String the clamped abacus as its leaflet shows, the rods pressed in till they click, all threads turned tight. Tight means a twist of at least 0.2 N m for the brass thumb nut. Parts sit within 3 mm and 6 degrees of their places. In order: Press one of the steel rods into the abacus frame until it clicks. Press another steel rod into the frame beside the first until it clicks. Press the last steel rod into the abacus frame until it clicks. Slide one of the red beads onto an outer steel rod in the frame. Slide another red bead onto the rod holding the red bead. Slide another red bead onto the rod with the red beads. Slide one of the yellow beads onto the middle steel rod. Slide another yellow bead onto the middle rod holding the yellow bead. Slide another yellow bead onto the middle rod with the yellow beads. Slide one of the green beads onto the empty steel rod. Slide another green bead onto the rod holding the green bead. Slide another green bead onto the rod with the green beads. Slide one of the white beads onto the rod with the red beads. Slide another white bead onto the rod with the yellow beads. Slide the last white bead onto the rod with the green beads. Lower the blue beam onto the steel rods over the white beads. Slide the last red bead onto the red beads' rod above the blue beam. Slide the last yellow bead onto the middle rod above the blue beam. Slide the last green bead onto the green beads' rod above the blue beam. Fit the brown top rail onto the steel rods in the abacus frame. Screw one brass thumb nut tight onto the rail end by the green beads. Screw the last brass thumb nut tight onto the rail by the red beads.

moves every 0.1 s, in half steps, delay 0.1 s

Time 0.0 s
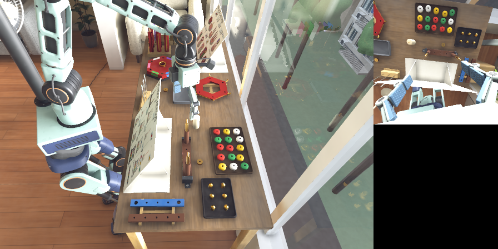C549 R500648401501600500538500407138e418551412

hold
B504498500
B514494500
B521491500
B520492500
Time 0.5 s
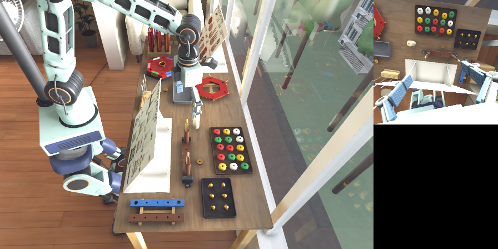C549 R506648401501600500538499407138e423551412

hold
hold
hold
hold
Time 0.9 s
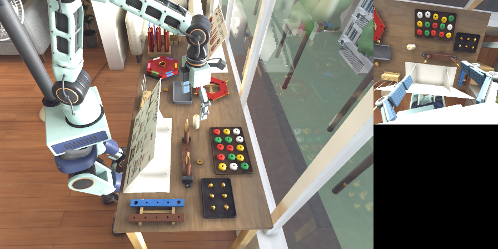C549 R508648401501600500538500407138e426551412

hold
hold
R498498502500500500494
R490492512500494500500
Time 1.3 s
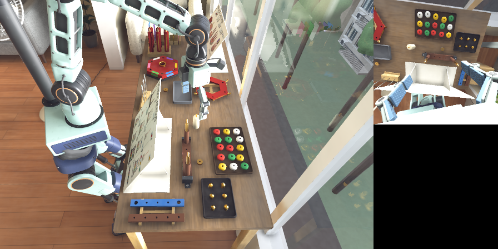C549 R508648401501600500538500407137e426551412

R477486529500488500480
R457486552500478500500
R440490574500470500475
R433498583500466500500
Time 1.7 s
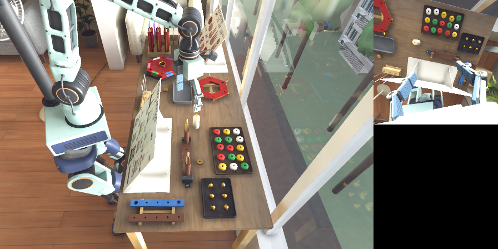C549 R499645412501600500552499414111e416549414

R432504585500466502474
R432510585500466502500
R432512585502466502474
R432516585502466502500
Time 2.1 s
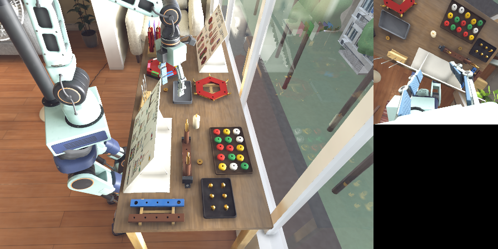C549 R484647431501600500573499431078e404547415

R437516578500468502500
R462510547500480502500
R488504514
hold
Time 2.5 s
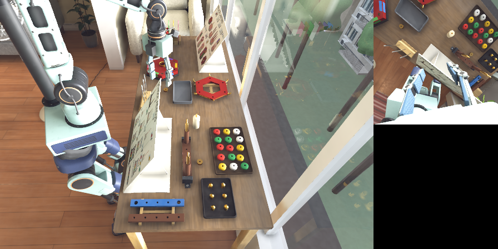C549 R476650442501600499582499443070e399547415

R494504509502496500484
R467514542500482500500e492500491
R442524571500470500471e492500491
R433532581500466500500e497500496
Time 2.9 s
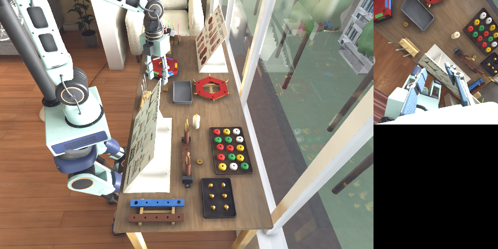C549 R471652448501600500587499451051e399547414

R435536579500466500485
R437544578500464502500
R440552574502466502500
R443566569502466502500
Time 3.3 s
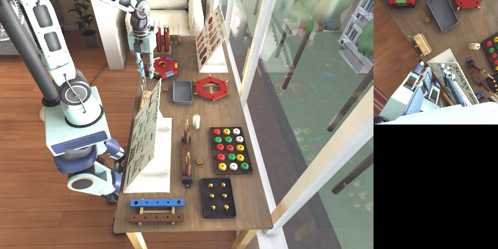C549 R456662467501600499598499479030e401547416

R451572557502468502500
R470568538502472502500
R485554519502480502500
R493532507502490500500
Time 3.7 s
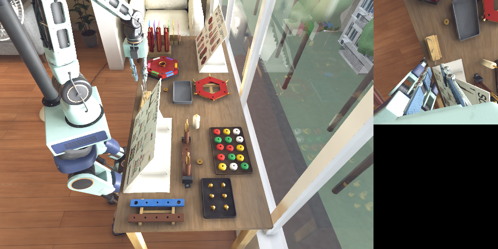C549 R449675476500600499600500498030e408548423

R498514502502496500500
hold
hold
hold
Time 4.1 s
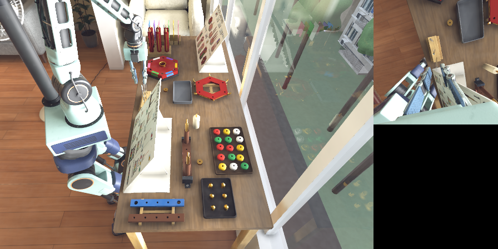C549 R448678477500600500600500501030e411549425

hold
hold
R502514500
R504530501
R504552501500500498500
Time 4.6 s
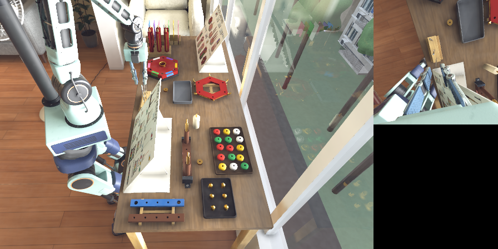C549 R448680477500600500600500501030e411549426

R502566500
R500566498
R500558500
R500534500502500500500
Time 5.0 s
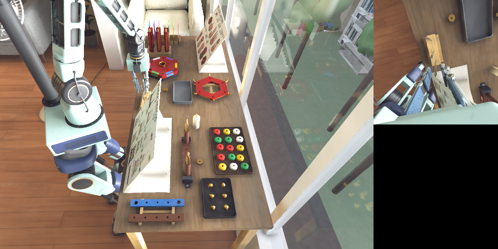C549 R449695477501600500600499501030e423553436

R500514500
hold
hold
R500500500500500500470
hold
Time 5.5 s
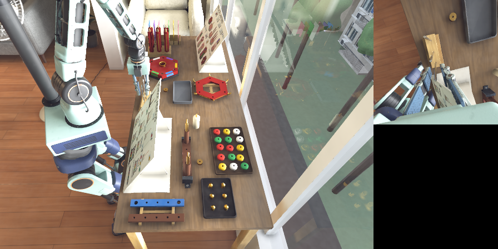C549 R449697477501600501600499501030e424554437

hold
hold
hold
hold
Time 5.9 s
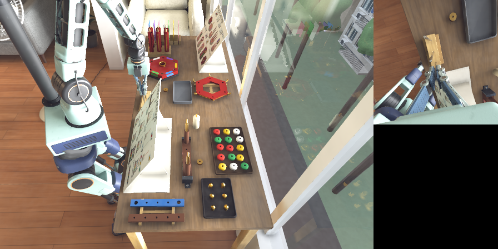C549 R449697477501600501600499501005e424554437

hold
hold
hold
Re489500508
hold
